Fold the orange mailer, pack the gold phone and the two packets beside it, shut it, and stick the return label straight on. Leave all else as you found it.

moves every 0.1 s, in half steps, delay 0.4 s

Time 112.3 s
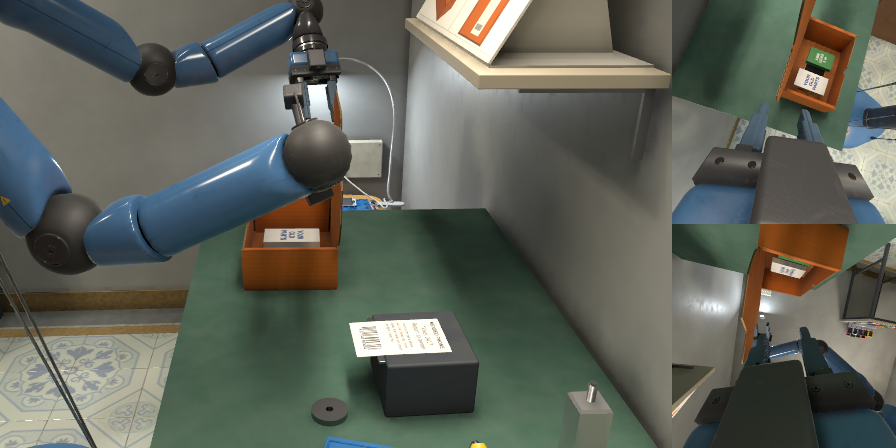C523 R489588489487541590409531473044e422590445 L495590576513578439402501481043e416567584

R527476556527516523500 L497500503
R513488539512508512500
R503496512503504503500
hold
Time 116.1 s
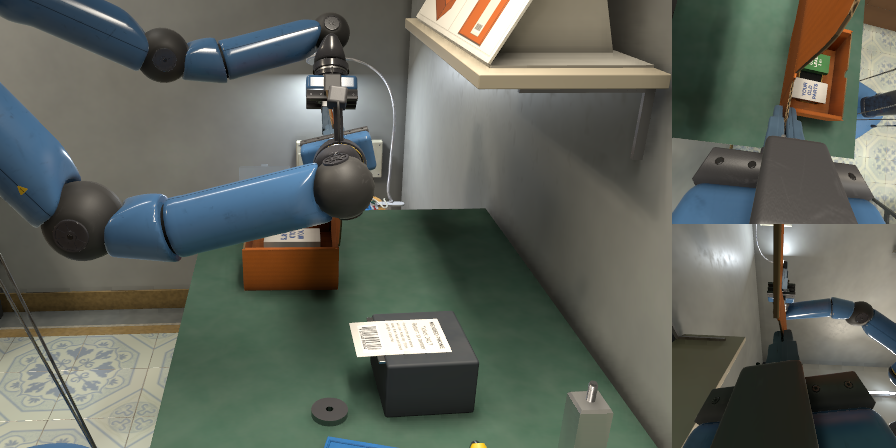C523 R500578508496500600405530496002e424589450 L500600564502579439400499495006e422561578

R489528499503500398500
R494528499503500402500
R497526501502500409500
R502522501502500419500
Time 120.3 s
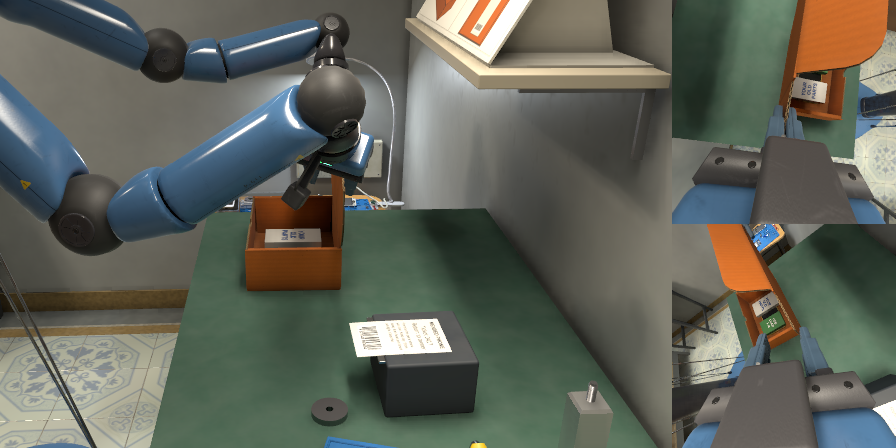C523 R501589486503569572597515482044e428585448 L499600564502579439400498494006e422561578

hold
hold
hold
hold
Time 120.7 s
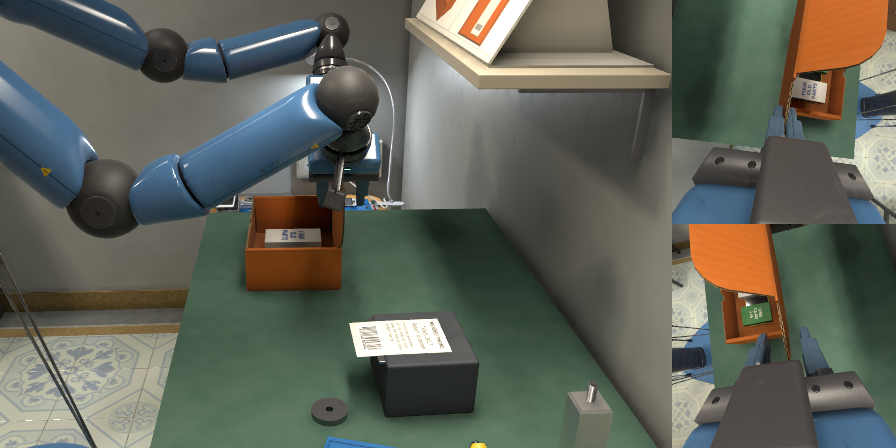C523 R503600496499579561600498505044e430584455 L500600564502579439400498494006e422561578

R500498500500500500460
R500498500500500500460
R500500500500500500460
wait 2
R500498500500500500465
hold
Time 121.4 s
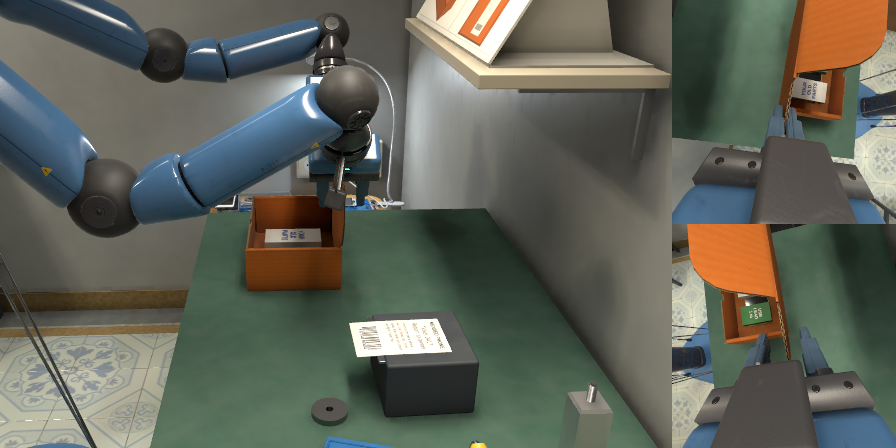C523 R503599496499579561600498505044e430584455 L499600564502579439400498494006e422561578

hold
hold
hold
hold
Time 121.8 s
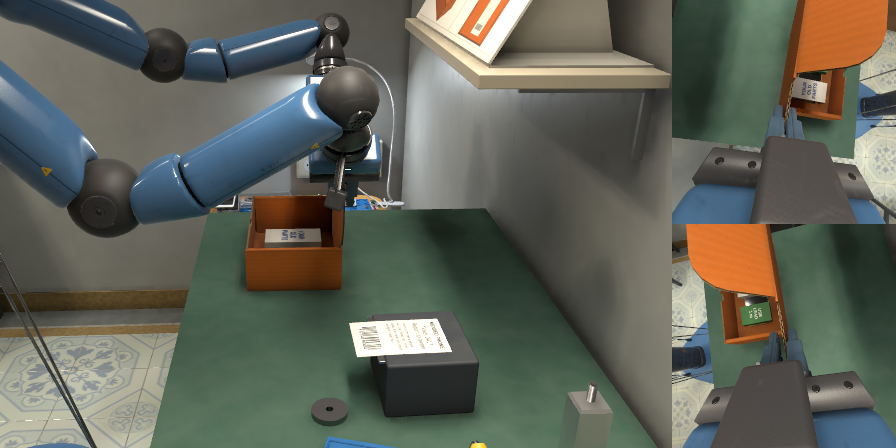C523 R503600496499579561600498504007e430584455 L499600564502579439400498495006e422561578

hold
R491500500501520498500 L492500498499478497500
R484500501502542496500 L486500498499458497500
R477500503502552496500 L478500496499450497500
R478500505503562497500 L477500492497438497500
R477502507503574497500 L479500488497426497500
R475502511504580495500 L479502484495422496500
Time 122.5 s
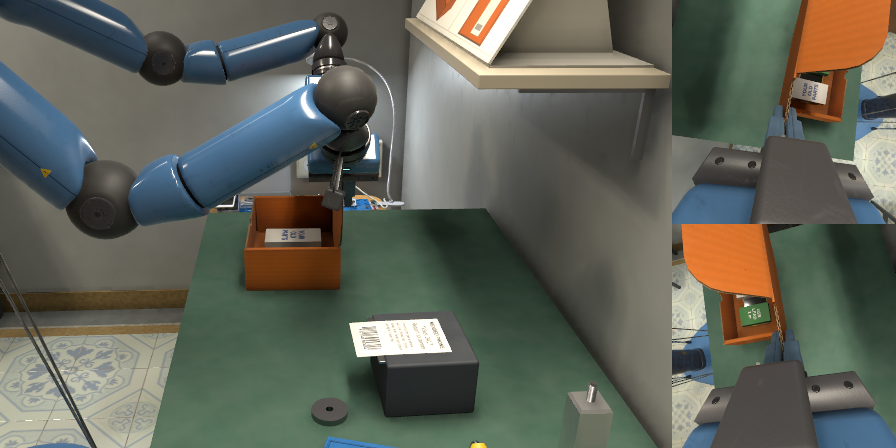C523 R503600496503579561600498498006e428585455 L499600564507579439401499488006e419566578

R475504515506580492500 L478504481494420493500
R476506518507580490500 L479504479492420490500
R478508519509580489500 L481506478491420487500
R478510519511576485500 L483508479490426484500
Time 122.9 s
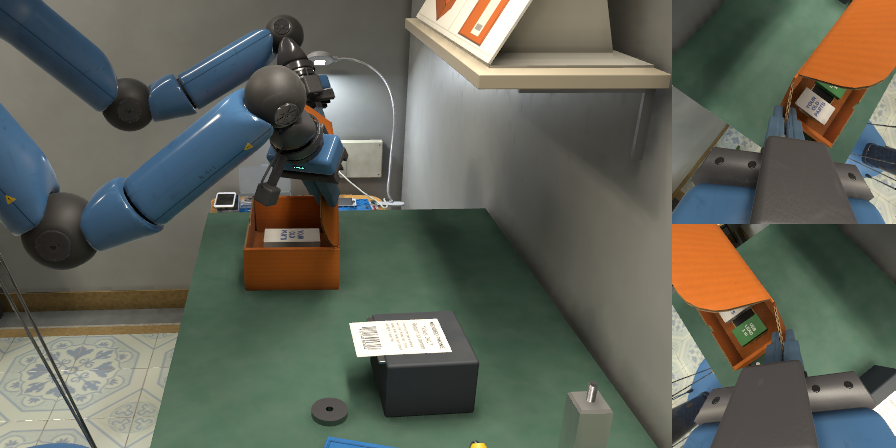C523 R498600497533578554588495452006e412597457 L495600563537578449417502444006e403586573

R478512519513570482500 L482510481488434479500
R478516514512550475500 L481514484488452473500
R477520507509530467500 L476518491494472466500
R473528501506514459500 L471524496498488457500
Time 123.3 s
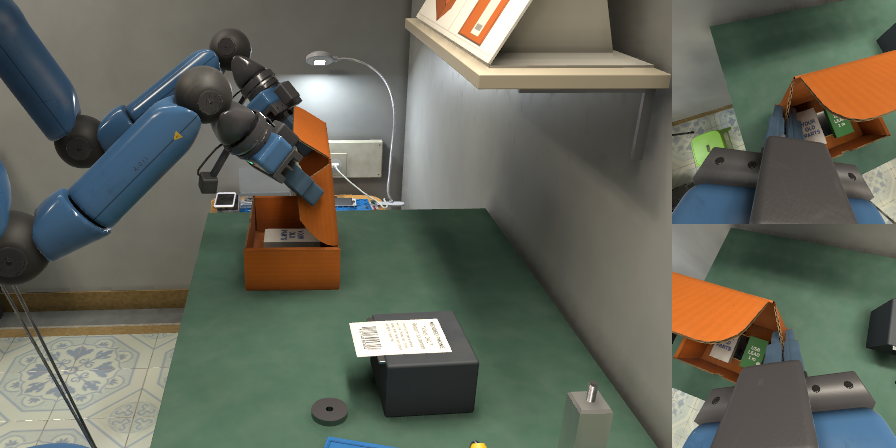C523 R493600500565571526543494410006e393604461 L490601559566571478466502406006e383599562

R470534497505504452500 L470530497498496451500
R473536496503500451500 L472534498499500449500
R478534496503500455500 L478532501499500453500
R483532499503500460500 L481532502500500458500
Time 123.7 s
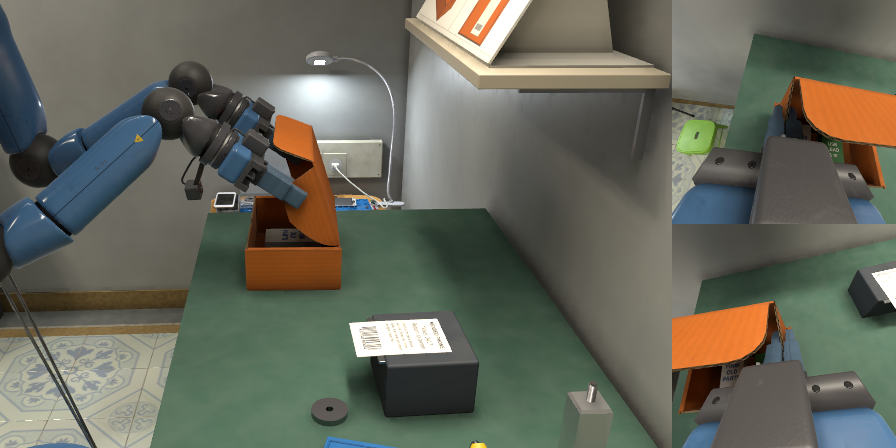C523 R488603503584554502503499400006e380607460 L486603555584554502503498400006e364606556

R489524499503500475500 L487522500499500473500
R496510500502500492500
hold
hold
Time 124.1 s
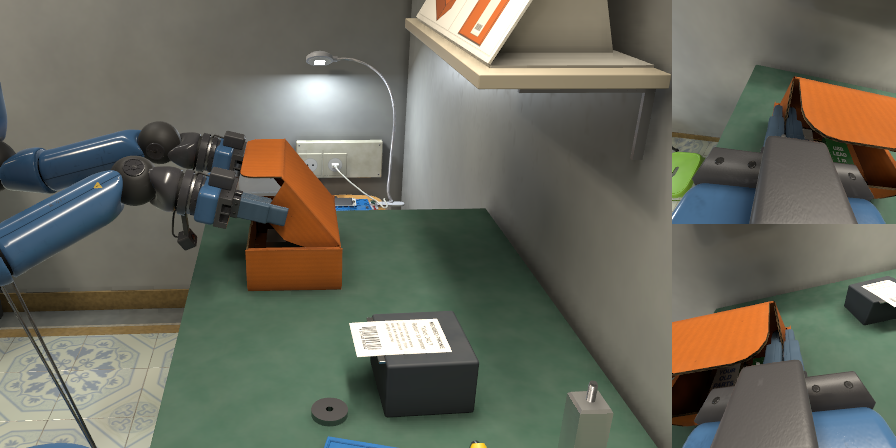C523 R482610503598520502502500400006e366608448 L480610555598520503504498400006e343608556

hold
L500500500500500500540
L498500499500500500540
L496500498498500499540
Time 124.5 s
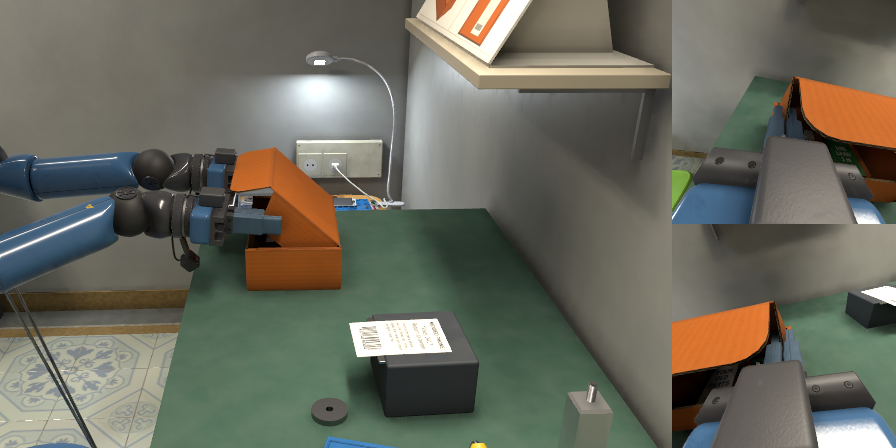C523 R480612503600508503503500400006e364608446 L478613555600508504504498400006e339608556

L496500498498500499540
L498500499500500500540
L500500500500500500538
L497500501
L491498500
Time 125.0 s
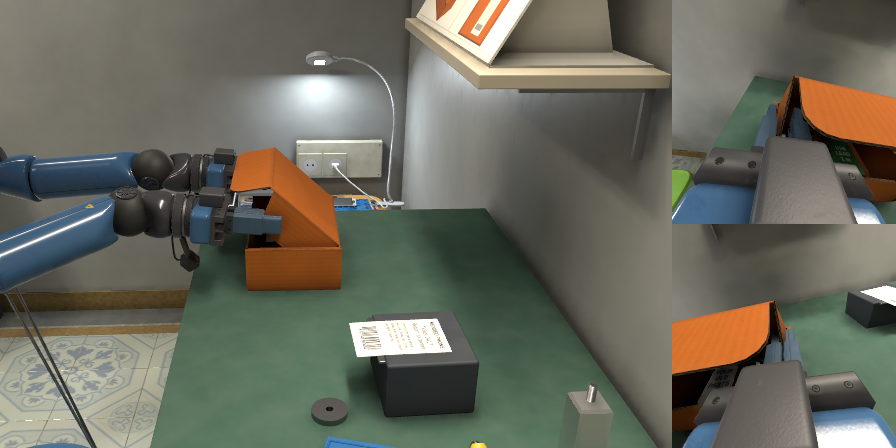C523 R480612503600508502502500400006e364608446 L477613555600508504504497400029e339608557

L458496496497496501500
L421492494497492503500
L428488513497492501500
L460488539
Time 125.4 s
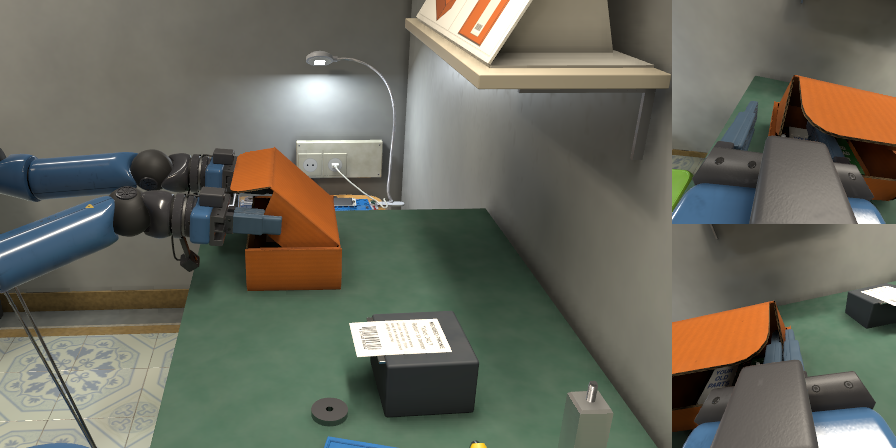C523 R480612503600508502502500400006e364608446 L477613555600508504504497400074e339608557

L478490552498498499500
L485490551500498500500
L493486539507500503500
L501482527513506506500
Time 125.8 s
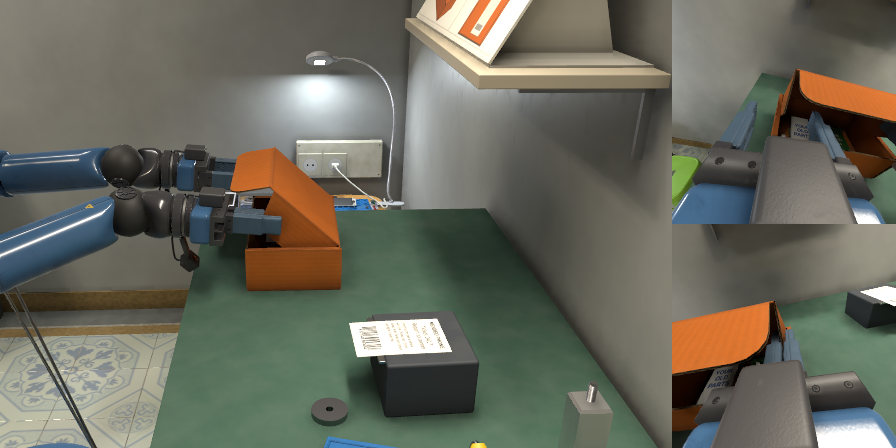C523 R480612503600508502502500400006e364608447 L464611557599509508509495400074e327606558

L505480522514510509500
L507480519514510509500
L507480519514508509500
L508476517517510510500
